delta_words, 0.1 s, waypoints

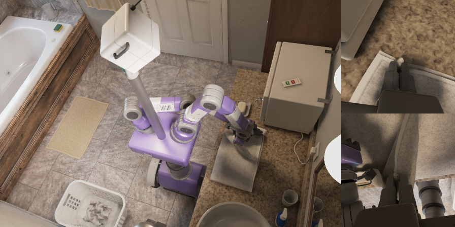R 116 1545 703, -12 98 18, -40 12 -91, 8. L 264 1676 800, 71 70 -8, -16 5 -98, 6. Camera 2567, -16 85 51, 98 18 0

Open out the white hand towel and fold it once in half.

R right 0 tipaway 0 close 3 L near 2 tipaway 0 close 6
